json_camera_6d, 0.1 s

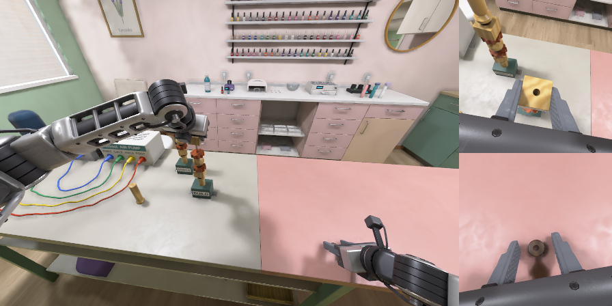R 331 286 474, -4 29 96, 100 -4 6, 46. L -111 -54 497, 2 21 98, 99 14 -5, 37. Base. Head 6 36. Camera 525, 0 -81 -58
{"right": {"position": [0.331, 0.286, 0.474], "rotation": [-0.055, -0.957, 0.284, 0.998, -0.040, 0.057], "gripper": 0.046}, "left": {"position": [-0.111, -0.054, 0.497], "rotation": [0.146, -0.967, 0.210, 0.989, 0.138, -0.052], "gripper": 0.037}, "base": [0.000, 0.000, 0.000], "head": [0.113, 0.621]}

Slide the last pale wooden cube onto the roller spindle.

{"right": {"position": [0.330, 0.286, 0.474], "rotation": [-0.055, -0.957, 0.284, 0.998, -0.041, 0.057], "gripper": 0.046}, "left": {"position": [-0.113, -0.051, 0.497], "rotation": [0.118, -0.981, 0.157, 0.992, 0.108, -0.069], "gripper": 0.028}, "base": [0.000, 0.000, 0.000], "head": [0.113, 0.621]}
